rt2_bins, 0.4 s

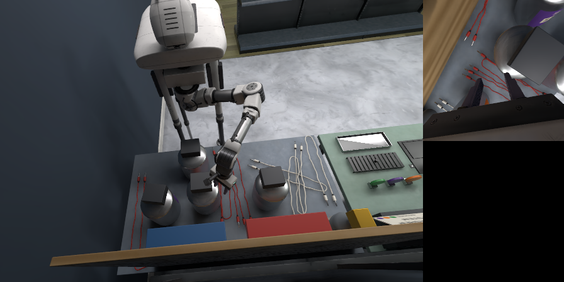R 725 116 1022, 16 -16 -97, -70 -71 1, 47. Base. Camera 1035 129 1910, -54 -3 -84, 8 99 -9

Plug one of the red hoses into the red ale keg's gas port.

0 173 123 61 133 132 152 146 128 128 128
